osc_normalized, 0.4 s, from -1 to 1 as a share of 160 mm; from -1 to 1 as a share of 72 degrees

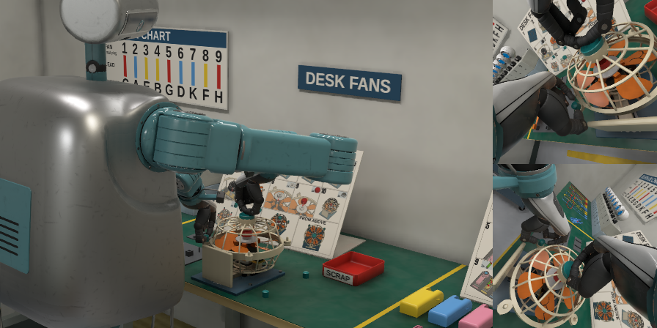R 493 9 949, 0 1 -100, 26 97 1, 0, tips 18 40 105, 20 49 106, 7 45 63. L 418 80 887, 0 0 -100, -88 -47 0, 15, tips 17 -26 107, 17 -68 108, 7 -43 74. Base. Camera -754 -1112 1478, 72 65 -23, 67 -74 1

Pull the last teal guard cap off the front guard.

[0.000, 0.000, 0.000, 0.000, 0.000, 0.000, 1.00, 0.000, 0.000, 0.000, 0.000, 0.000, 0.000, 0.000, 0.000, 0.000, 0.002, 0.001, -0.003, 0.000, 0.000, 0.000, 0.85, 0.006, -0.029, -0.003, 0.006, 0.036, -0.001, 0.000, 0.000, 0.000, 0.000, 0.000, 0.000]
